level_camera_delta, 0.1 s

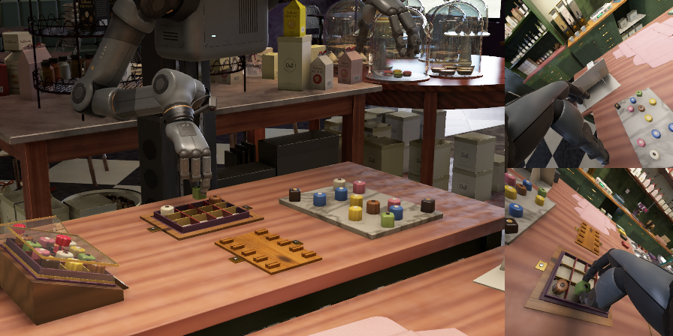R -118 447 1478, 0 100 -2, 36 -2 -93, 8, tips 17 29 123, 25 62 125, 6 44 66, -13 41 59. L 273 178 1582, 0 100 0, -72 0 70, 96, tips 17 13 122, 29 -106 123, 6 -107 125, -18 -107 121. Camera 506, 0 27 96, 100 1 0

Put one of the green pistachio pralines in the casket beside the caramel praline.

R501513501500499499492t501506499i500494498m500500500r500500500 L500500500
